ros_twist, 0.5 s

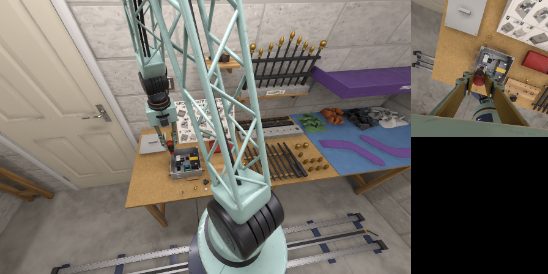R 498 -124 1057, -3 3 -100, -51 -86 -1, 31. Base. Head -51 47. Camera 30 149 1653, 43 -53 -73, -77 -63 0

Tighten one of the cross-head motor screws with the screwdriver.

twist: {linear: {x: -0.001, y: 0.001, z: -0.020}, angular: {x: 0.00, y: 0.00, z: 0.00}}
gripper: {position: 0.000}
cmd_vel: {linear: {x: 0.000, y: 0.000}, angular: {z: 0.000}}
head: {pan: 0.00, tilt: 0.00}
